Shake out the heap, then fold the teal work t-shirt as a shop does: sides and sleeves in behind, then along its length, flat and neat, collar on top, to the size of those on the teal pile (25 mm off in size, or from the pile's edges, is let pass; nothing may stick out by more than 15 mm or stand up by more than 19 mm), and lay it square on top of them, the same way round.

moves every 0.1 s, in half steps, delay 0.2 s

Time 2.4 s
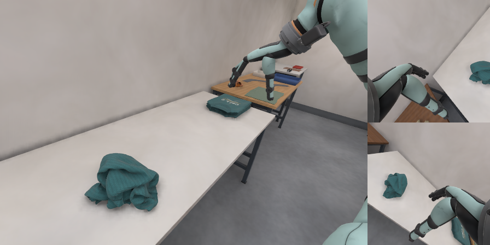C528 R538530351499600501430499571081t513490603i518589604m503590605e601535305 L430499302499600501570501429081t513510603i518411604m503410605e427491221 E455523

R498456498e500458502 L500458498e510464504
R498458498e502456500 L500460496e508464502
R500460496e502460500 L498462496e508466502
R500460496e500462502 L498462498e508468504
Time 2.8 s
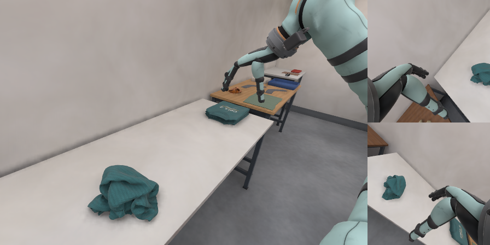C526 R533531354499600500430499571081t513490603i518589604m503590605e597535309 L427501305499600501570501429081t513510603i518411604m503410605e426493225 E455523

R498458498e500460502 L498460498500500500500e510466505
R498460498500500500500e500460502 L498462498e508464504
R500458496e500460502 L498460496e508464504
R500458496e500460502 L498460496e506466504
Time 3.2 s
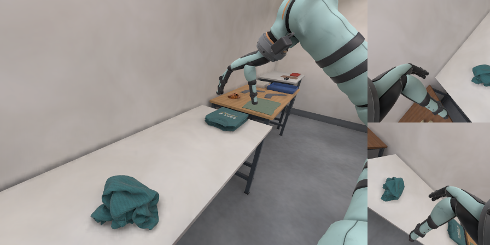C525 R531532357499600501430499571081t513490603i518589604m503590605e595537312 L424502308499600500570501429081t513510603i518411604m503410605e424495227 E455523

R498462498500500498500e500462502 L500464496e504468504
R498466498e502464500 L500468498500500498500e502468502
R498474498e506470498 L498474498e498470502
R500480496e504482500 L498480496500500500500e498480502
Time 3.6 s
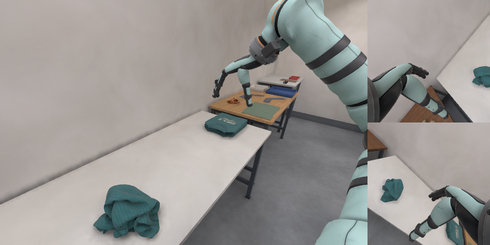C524 R528534360500600500429500571081t513490603i518589604m503590605e592538315 L421503310499600500571501429081t513510603i518411604m503410605e423497230 E455523

R500488496e500496504 L498490496e498494504
hold
hold
hold
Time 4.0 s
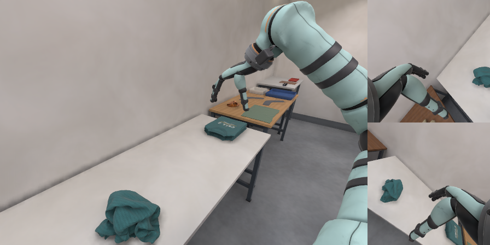C524 R527536361500600500429500571081t513490603i518589604m503590605e592538316 L420505312500600500571500429081t513510603i518411604m503410605e421497231 E455523

hold
hold
B500498500
B501493501
B501487501
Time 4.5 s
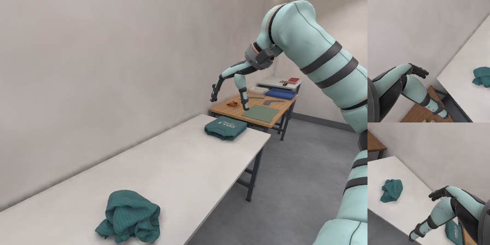C524 R527536361500600500429500571081t513490603i518589604m503590605e592538316 L420505312500600500571500429081t513510603i518411604m503410605e421497231 E455523

B502480502
B503473503
B503466503
B504461503
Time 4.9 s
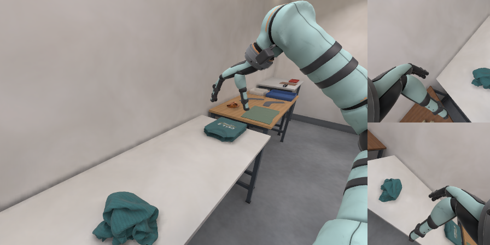C524 R527535361501600500429500571081t513490603i518589604m503590605e594539319 L420505312500600500571500429081t513510603i518411604m503410605e424497234 E455523

B505456504
B505451505
B505446505
B506442506
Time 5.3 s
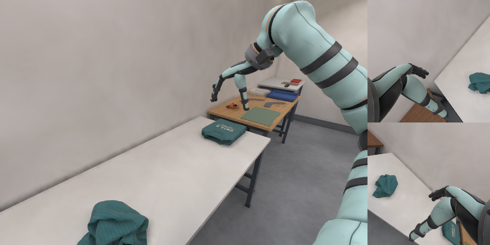C524 R527536361500600500429500571081t513490603i518589604m503590605e594538319 L420505312500600500571500429081t513510603i518411604m503410605e423497234 E455523

B506440506
B506437506
B506435506
R500496496 B507435506
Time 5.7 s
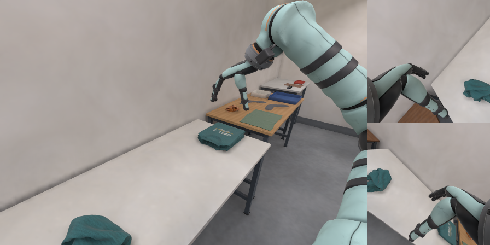C524 R527536361500600500429500571081t513490603i518589604m503590605e592538316 L420505312500600500571500429081t513510603i518411604m503410605e422497232 E455523

B507435506
B507435506
B506436506
B506438506
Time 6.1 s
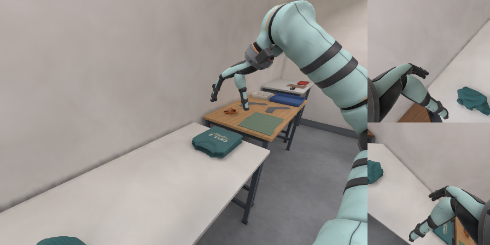C524 R527536361500600500429500571081t513490603i518589604m503590605e591538316 L420505312500600500571500429081t513510603i518411604m503410605e421497231 E455523

B506441506
B506444505
B505448505
B505453505
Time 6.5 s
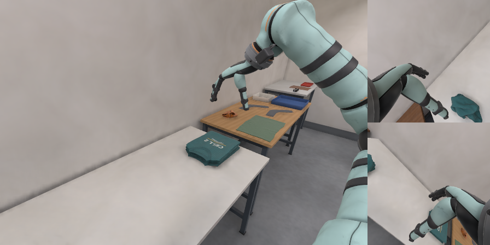C524 R527536361500600500429500571081t513490603i518589604m503590605e591538316 L420505312500600500571500429081t513510603i518411604m503410605e420497230 E455523

B504458504
L497498492 B504463503
B503469503
B502476502
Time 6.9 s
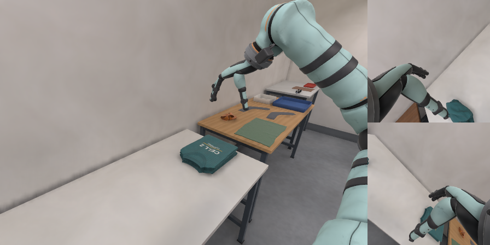C524 R527536360500600500429500571081t513490603i518589604m503590605e591538315 L419505311500600500571500429081t513510603i518411604m503410605e420497230 E455523

B502482502
B501489501
hold
hold
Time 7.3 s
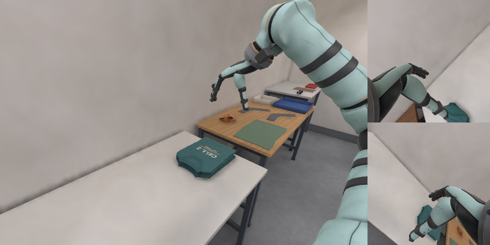C524 R526536360500600500429500571081t513490603i518589604m503590605e591538315 L419505311500600500571500429081t513510603i518411604m503410605e420497230 E455523

hold
hold
hold
hold
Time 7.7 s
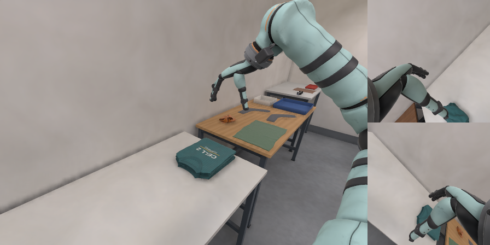C524 R527535361500600500429500571081t513490603i518589604m503590605e592538317 L419505311500600500571500429081t513510603i518411604m503410605e421497231 E455523

E508504
E529515
L496496492 E561531
E594547
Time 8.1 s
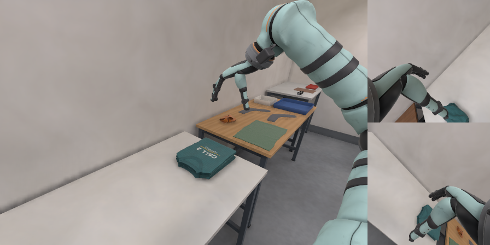C525 R530536360500600500431500572081t513490603i518589604m503590605e593538314 L421505313500600500569500428081t513510603i518411604m503410605e421497232 E456524

E620560
E634568
E634568
E619560
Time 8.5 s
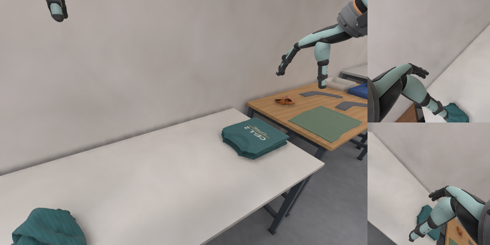C534 R572531343500600500458500591081t513490603i518589604m503590605e617534279 L454501334500600500542500409081t513510603i518411604m503410605e428493258 E476534

E592547
E557529
hold
hold
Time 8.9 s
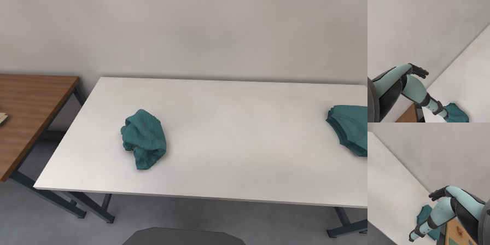C551 R623525287500600500514500599081t513490603i518589604m503590605e626527208 L520494343500600500486500401081t513510603i518411604m503410605e456486294 E508550

hold
hold
hold
hold
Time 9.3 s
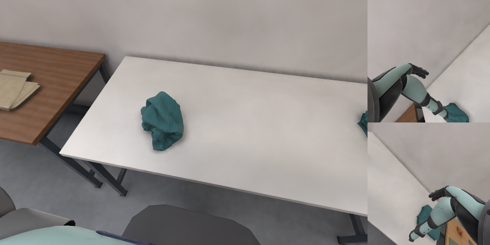C553 R627524279500600500520500598081t513490603i518589604m503590605e625527200 L527494342500600500480500402081t513510603i518411604m503410605e460486296 E512552

L476510497502500500500t500498501i500502501m500502500
L456526498504500498500t500495501i500505501m500505500
L434540500506502498500
L418554499506502498500t500494500i500506500m500505500
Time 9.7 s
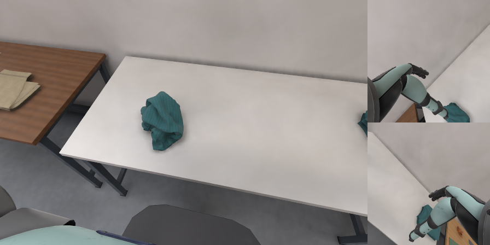C553 R626524279500600500521500598081t513490603i518589604m503590605e624527201 L524496342500600501479501402081t513509604i518412605m503411605e456486297 E512552

L414560499506502498500t500496500i500504500m500505500
L418562497506502498500t500492501i500505501m500503500
L422564498506502498500t500499500i500501500m500502500
L426564498506502498500m500501500
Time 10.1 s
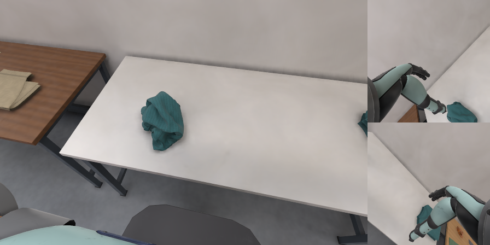C553 R627524279500600500520500598081t513490603i518589604m503590605e625527200 L508508343502600507478508403072t513503604i518419605m504418605e434489303 E512552

L428566498508502500500
L428568500508504500500
L428568500506504498500
L432570498506502498500
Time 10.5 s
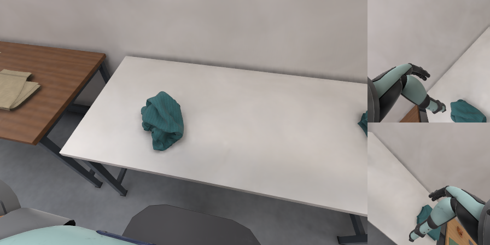C553 R627524279500600500520500598081t513490603i518589604m503590605e625527200 L490526345504599515476515404070t513502604i518420605m504419605e409500304 E512552

L436572498506500498500
L438572499506502498500
L442572499508502498500
L444574499508502498500
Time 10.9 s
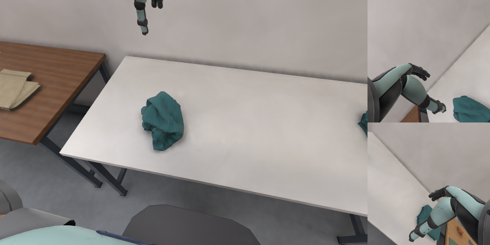C553 R627524279500600500520500598081t513490603i518589604m503590605e625527200 L476542346506598520474521406070t513502604i518420605m504419605e394511299 E512552

L446576499508502498500
L450576499508502498500
L452576499508502498500
L456578500508502498500
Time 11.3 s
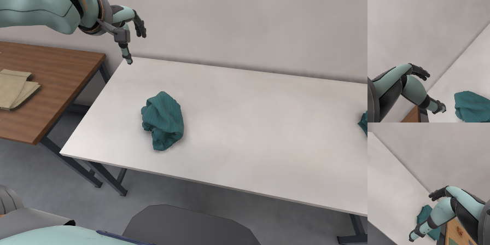C553 R627524279500600500520500598081t513490603i518589604m503590605e625527200 L465560347508596526473528408070t513502604i518420605m504419605e383520293 E512552

L458580502506504498500
L460580502506504498500
L462582500506504498500
L464584500506504498500
